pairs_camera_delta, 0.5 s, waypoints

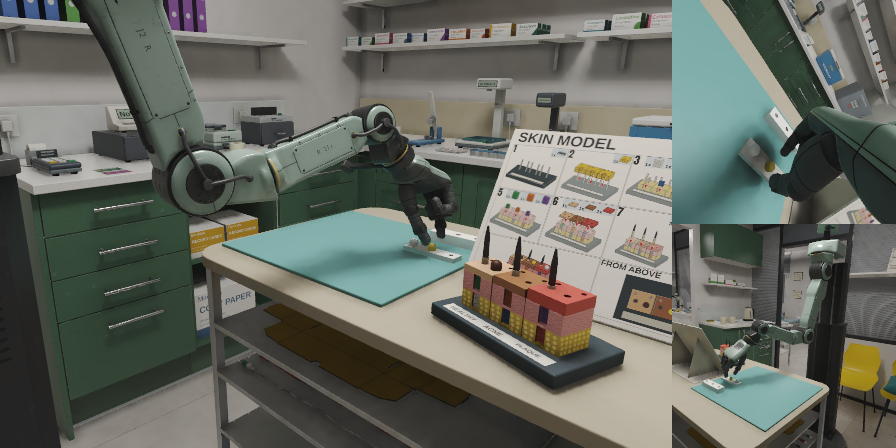R 196 18 1030, 26 96 4, 69 -22 69, 19, tips 19 29 149, 20 83 150, 8 53 89, -13 48 79. Base. Camera 347, 1 -96 -27

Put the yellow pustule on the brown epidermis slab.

position x=-1 y=+15 z=+3 rotation rx=+0.6 ry=-0.4 rz=-0.3 grip=-8 thumb thumb_x=+0 thumb_y=+6 thumb_z=+0 index index_x=+1 index_y=-8 index_z=+0 middle middle_x=+0 middle_y=+0 middle_z=+0 ring ring_x=+0 ring_y=+0 ring_z=+0 | base forward=+0 left=+0 turn_left=+0.0
